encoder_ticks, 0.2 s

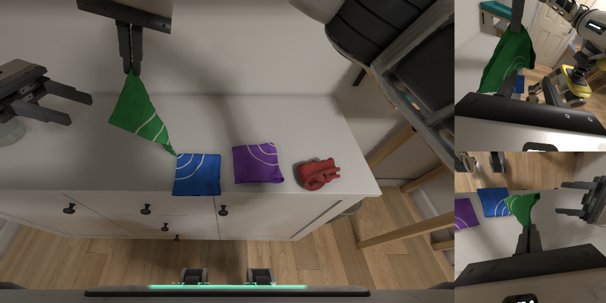R joints 96 -9 -71 64 98 -93 -115, 417 162 1111, -10 31 -94, -16 93 33, 3. L joints 49 80 -53 95 156 -85 -83, 368 271 1063, -13 -95 -30, -99 10 13, 51. Torso joints 422. Base. Head 0 54. Camera 113 0 1285, 58 0 -81, 0 -100 0
3143,1948,1244,2772,3162,989,738,3,2609,2954,1446,3123,3823,1084,1098,51,422,0,0,2048,2048,2666

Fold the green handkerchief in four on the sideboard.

3143,1948,1244,2773,3162,989,738,3,2601,2965,1446,3141,3828,1106,1094,51,422,0,0,2048,2049,2666
